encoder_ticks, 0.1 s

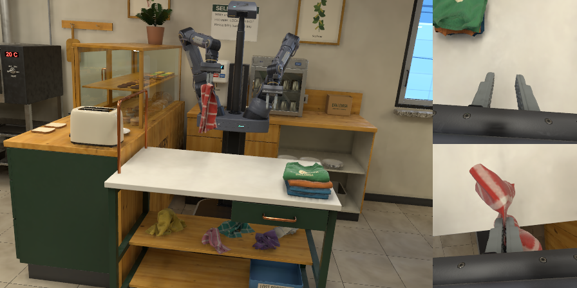R joints 3 7 37 103 -31 72 42, 403 -125 1202, 26 -1 -97, -2 -100 0, 4. L joints 7 -3 14 128 -41 30 32, 414 225 1110, 53 -1 -85, -2 -100 0, 30. Torso joints 591. Base. Camera 2503 169 1452, -96 -11 -27, -13 99 6
2079,2131,2465,3224,1693,2862,2530,4,2132,2014,2211,3506,1576,2392,2414,30,591,0,0,2048

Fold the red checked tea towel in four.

2079,2131,2465,3224,1692,2862,2530,5,2132,2014,2211,3506,1576,2392,2414,30,591,0,0,2048
